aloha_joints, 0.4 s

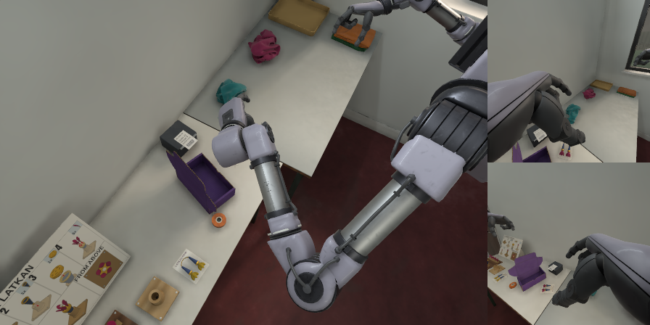R joints -2 47 124 86 -57 5, 442 -230 538, -8 64 -76, 87 41 26, 51, tips 15 2 125, 25 91 125, 5 43 74, -11 40 66, -27 38 60. L joints -8 51 126 82 -48 11, 437 242 527, -2 -66 -75, -92 31 -24, 52, tips 15 -1 124, 25 -91 125, 5 -44 74, -11 -40 66, -27 -38 60. Torso joints 805. Base. Camera 100 690 1243, 30 -39 -87, -72 -70 7
[-0.141, 0.892, 2.202, 1.439, -0.840, 0.189, 0.54, 0.015, -0.001, 0.124, 0.025, -0.091, 0.125, 0.005, -0.044, 0.074, -0.011, -0.040, 0.066, -0.027, -0.038, 0.060, -0.029, 0.823, 2.164, 1.509, -1.001, 0.087, 0.53, 0.015, 0.002, 0.125, 0.025, 0.091, 0.125, 0.005, 0.043, 0.074, -0.011, 0.040, 0.066, -0.027, 0.038, 0.060, 0.805, 0.000, 0.000, 0.000]

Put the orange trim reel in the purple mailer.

[-0.368, 0.881, 2.263, 1.021, -0.603, 0.583, 0.54, 0.015, -0.001, 0.124, 0.025, -0.092, 0.125, 0.005, -0.044, 0.074, -0.011, -0.040, 0.066, -0.027, -0.038, 0.060, -0.021, 0.812, 2.161, 1.507, -1.017, 0.089, 0.53, 0.015, 0.002, 0.125, 0.025, 0.091, 0.126, 0.005, 0.043, 0.075, -0.011, 0.040, 0.066, -0.027, 0.038, 0.060, 0.805, 0.000, 0.000, 0.000]
